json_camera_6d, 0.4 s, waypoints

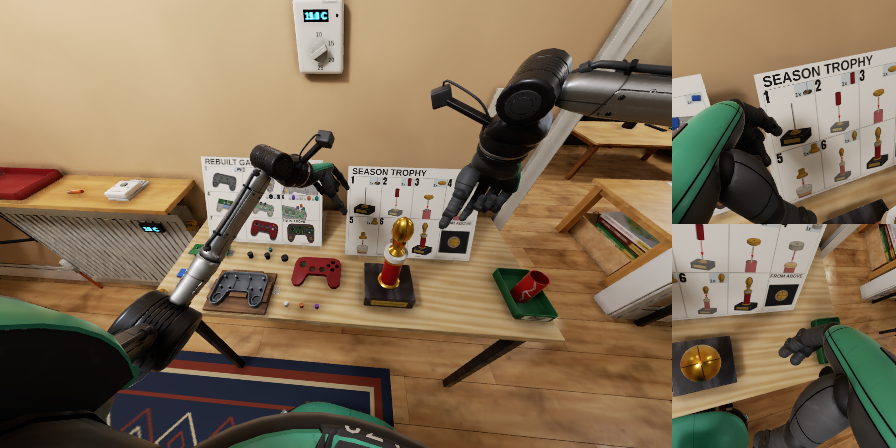R 219 -14 418, -27 83 49, 68 -20 71, 80, tips 15 0 124, 24 94 126, 6 94 125, -10 41 66, -21 39 59. L 22 -69 572, 59 62 51, -10 69 -71, 59, tips 15 4 124, 15 -96 125, 6 -44 74, -10 -40 66, -21 -39 59. Base. Camera 629, -1 -72 -70
{"right": {"position": [0.219, -0.014, 0.418], "rotation": [-0.684, -0.525, 0.506, 0.676, -0.197, 0.710], "gripper": 0.080, "thumb": [0.015, 0.000, 0.124], "index": [0.024, 0.094, 0.126], "middle": [0.006, 0.094, 0.125], "ring": [-0.010, 0.041, 0.066], "little": [-0.021, 0.039, 0.059]}, "left": {"position": [0.022, -0.069, 0.572], "rotation": [0.799, -0.369, -0.475, -0.104, 0.693, -0.714], "gripper": 0.059, "thumb": [0.015, 0.004, 0.124], "index": [0.015, -0.096, 0.125], "middle": [0.006, -0.044, 0.074], "ring": [-0.010, -0.040, 0.066], "little": [-0.021, -0.039, 0.059]}, "base": [0.000, 0.000, 0.000]}

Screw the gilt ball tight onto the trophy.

{"right": {"position": [0.293, 0.019, 0.371], "rotation": [-0.907, -0.310, 0.284, 0.384, -0.336, 0.860], "gripper": 0.080, "thumb": [0.015, 0.000, 0.124], "index": [0.024, 0.094, 0.126], "middle": [0.006, 0.095, 0.125], "ring": [-0.010, 0.041, 0.067], "little": [-0.021, 0.039, 0.059]}, "left": {"position": [0.022, -0.069, 0.572], "rotation": [0.799, -0.369, -0.475, -0.104, 0.693, -0.713], "gripper": 0.058, "thumb": [0.015, 0.004, 0.124], "index": [0.015, -0.097, 0.125], "middle": [0.006, -0.043, 0.073], "ring": [-0.010, -0.040, 0.066], "little": [-0.022, -0.039, 0.058]}, "base": [0.000, 0.000, 0.000]}
